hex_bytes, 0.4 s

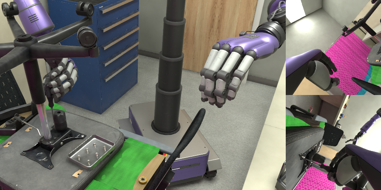R -377 693 1155, -25 20 -95, 96 -9 -27, 26, tips 26 55 217, 36 106 219, 7 109 219, -22 104 212, -48 107 191. L 226 483 796, -34 83 -43, 74 52 43, 30, tips 26 -54 218, 37 -110 219, 7 -110 219, -22 -111 213, -48 -115 191. Camera 1605, 1 52 86, 100 -2 0

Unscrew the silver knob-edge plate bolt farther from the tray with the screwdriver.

803832801B8D7998B1EE5800800800800800800800800800800800800800800800800800800800800800D25800800800800800800800800800800800800800800800
